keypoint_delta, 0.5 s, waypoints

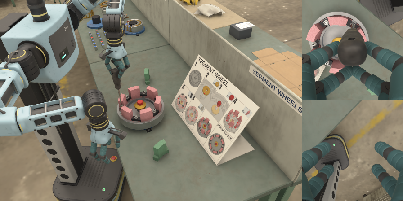R -201 715 570, 1 100 0, -39 0 -92, 58, tips 19 -37 131, 19 37 131, -19 36 131, -19 -36 131. L -186 632 932, -4 100 -4, -81 -1 58, 25, tips 19 20 131, 19 -21 131, -19 -5 126, -19 5 126. Base. Camera 919, -5 65 76, 100 7 0

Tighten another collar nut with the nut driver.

R500500500498500496501500505t500500500i500500500m500500500r500499500 L510450499512501479497501515t500476489i503538479m500519488r500481488 B500500500
